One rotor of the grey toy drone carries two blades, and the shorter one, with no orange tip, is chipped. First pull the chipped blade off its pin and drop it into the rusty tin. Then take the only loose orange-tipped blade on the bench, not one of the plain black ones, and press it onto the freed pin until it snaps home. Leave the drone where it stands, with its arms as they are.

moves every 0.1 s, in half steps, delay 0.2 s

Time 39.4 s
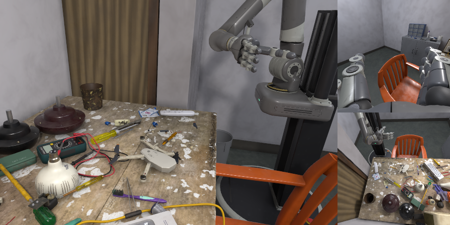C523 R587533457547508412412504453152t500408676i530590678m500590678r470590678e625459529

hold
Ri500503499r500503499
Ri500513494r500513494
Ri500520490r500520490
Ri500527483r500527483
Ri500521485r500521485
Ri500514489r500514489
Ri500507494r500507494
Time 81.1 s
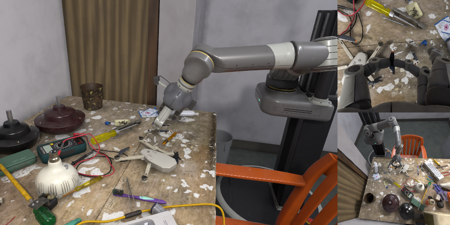C523 R487596443454588514518494598007t500479658i530595676m500510661r470596676e617523442

R429502428496436501500
R429502428496436501500
R427502428494436500500e401500549
R427502428494440500500e397524550
R435510435496456501500e405540546
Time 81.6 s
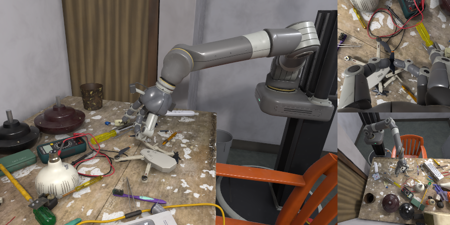C523 R468596422455588484459496591007t500479658i530595676m500510661r470596676e594518453

R443514441496470501500e414556542
R452514451496480501500
R461518463496490501500
R469522469496494501500
R483526482
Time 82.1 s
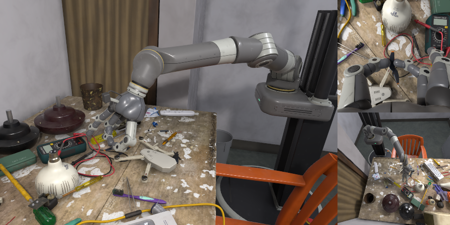C523 R454599407461588472436496577007t500479658i530595676m500510661r470596676e571533464

R492528494
R499516498i500499500m500493496r500499500
Rt500504498i500501499m500495498r500501499
Rt500503498i500506497m500496498r500506497
Ri500509496r500508496
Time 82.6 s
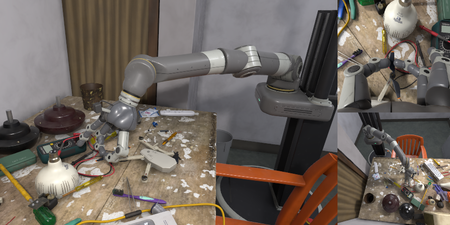C523 R451604404462587471435497576007t500479658i530595676m500510661r470595676e567540467

Ri500508496r500508496
Ri500506497r500506497
hold
R507502502503500505500
R515504502508500508500i500502499r500502499
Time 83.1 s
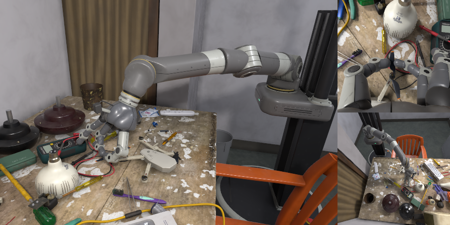C523 R451604404461587470435497576007t500480658i530605671m500510662r470605671e567539467

R516504500508500506500i500501499m500495497r500501499
R507506504505500505500
R501506504
R504506499
R502508499
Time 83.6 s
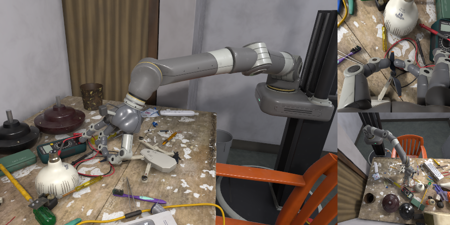C523 R453605405457587474435490576007t500480658i530607670m500510662r470606670e574536461

R500506500
hold
hold
hold
R500498500499500502500
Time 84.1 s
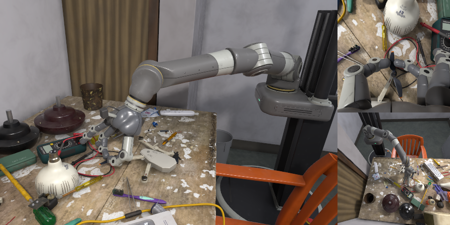C523 R454606405457587475435490576007t500480658i530607670m500510662r470606670e574536461

R502498499497500505500
R504498499495498505500
R504500499
R502500501499500502500
hold
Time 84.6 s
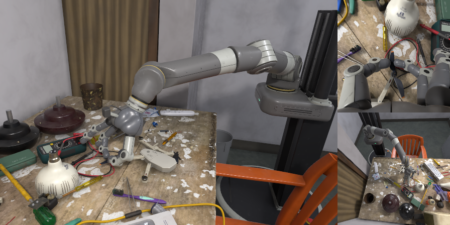C523 R454606404455585472435490575007t500480658i530607670m500510662r470606670e576533460

hold
R500500500
hold
hold
hold
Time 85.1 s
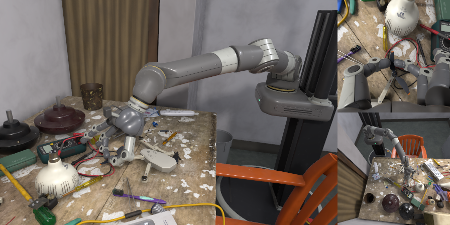C523 R454606404454584472435490575007t500480658i530607670m500510662r470606670e577533459

Rt500502499m500496498
Rt500501499m500499499
Rt500499500m500501500
Rt500497500m500502500
Rt500496500m500504500
Rt500491500i500507495m500513499r500507495
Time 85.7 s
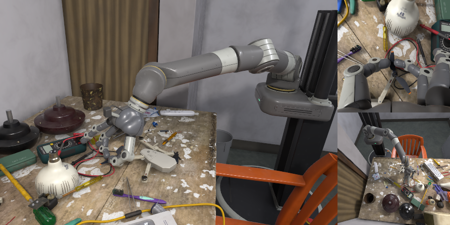C523 R454606404454584472435490575010t500478657i530607670m500511662r470606670e577533459

Rt500494500i500512492m500512499r500512492
Rt500498500i500514491r500514490
Rt500501500r500511492
Ri500506495
R500498500i500504497r500503497
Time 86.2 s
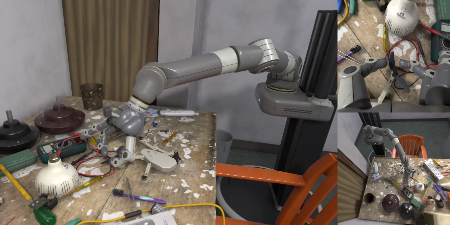C523 R454606404454584472435490575028t500473657i530620661m500524661r470621660e577533459

R500492500r500501499
R499486504499500498500r500501499
R502484522500500492500
R503490541500502485500
R502494545502502491500
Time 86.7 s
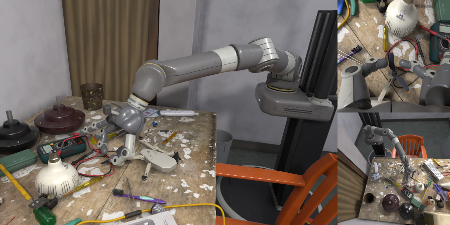C523 R455604408457586472435492576027t500474657i530624657m500524661r470624657e576531460

R504498538504500501500
R506502521505498503500
R502506508
hold
hold
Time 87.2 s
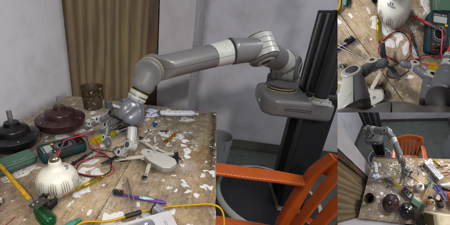C523 R455604414458587474435491575027t500474657i530624657m500524661r470624657e577527461

hold
hold
R499510498
R497522497
R495524495
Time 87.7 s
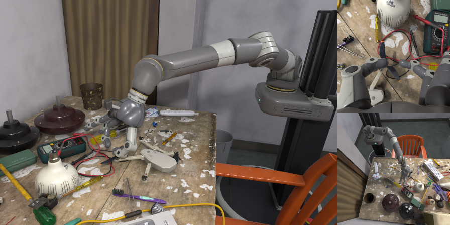C523 R455605414458587474435491575027t500474657i530624657m500524661r470624657e577528461

R497522495
R499520498e500518494
R499520498e501514496
R502518499t500501501e501510496
R504518501e503506495
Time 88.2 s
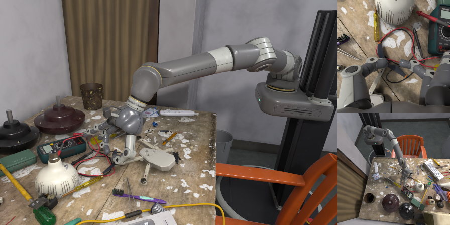C523 R454611413458587474435492575026t500475656i530624657m500524661r470624657e575532461

R502520501
Rt500497503
R499508502t500496504
R499498502t500495504
R499494502t500495504
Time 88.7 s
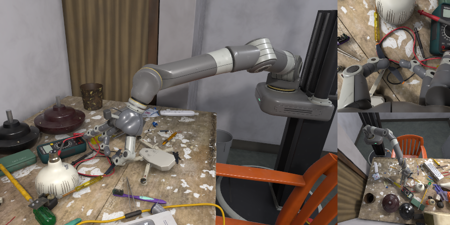C523 R454611413459587474435492576024t500477656i530624657m500524661r470624657e575533461

R499492502t500495503
R500490500
R500490500
R502492501
R502492501
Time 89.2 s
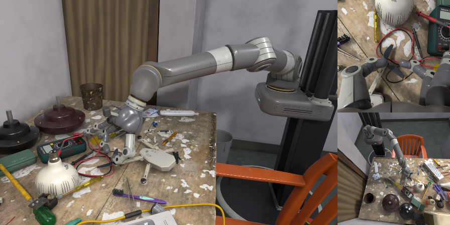C523 R454609413459587474435491576029t500472660i530624657m500524661r470624657e576532461

R502488501t500500499
R502488501t500502498
R502486501
R502486501t500502499
R502486501
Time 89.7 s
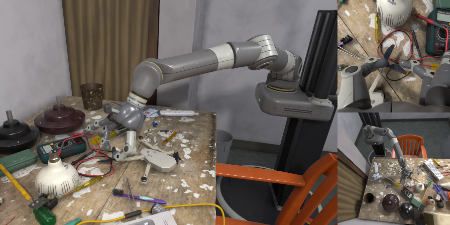C523 R455606413458587474435491575028t500473658i530624657m500524661r470624657e577530461

R501486502
hold
R500496500
hold
hold
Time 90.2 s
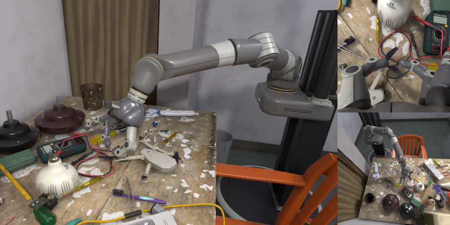C523 R455603414458587474435491575027t500474658i530624657m500524661r470624657e577528461

R501476502
R502456506499498502500
R510458516491490506500
R519476526486482508500
R521484532486478510500
R521486534487476512500
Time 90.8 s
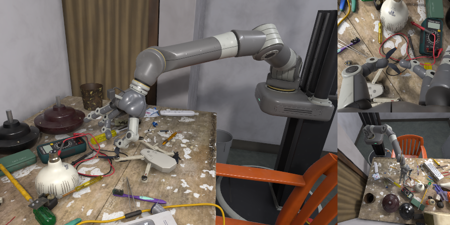C523 R458595417457583464428493570027t500474658i530624657m500524661r470624657e581517463

R523488533484476510500e502436547
R523488531484478510500
R520488530484478510500
R521486532484476510500
R519486534486476510500
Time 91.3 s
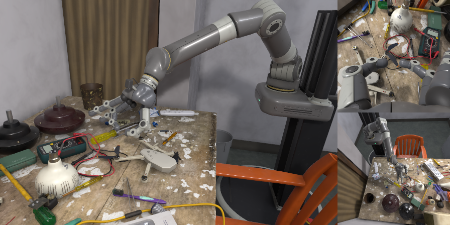C523 R464592425458571444416493553027t500474658i530624657m500524661r470624657e581500476

R520488530486478508500
R516492523488482507500
R511494518491486505500
R505496509494492502500
R501498502498498501500
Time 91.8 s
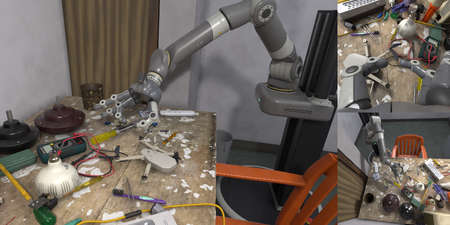C523 R468589431463562431409491540027t500474658i530624657m500524661r470624657e577494488

R500500500
hold
hold
hold
hold
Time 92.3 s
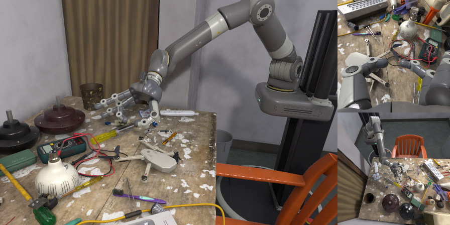C523 R468589431464561430409491540027t500474658i530624657m500524661r470624657e577494488

hold
hold
hold
hold
hold
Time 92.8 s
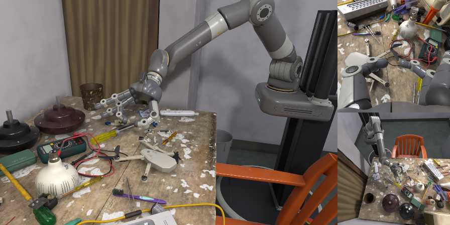C523 R468589431464561430409491540027t500474658i530624657m500524661r470624657e577494488

done
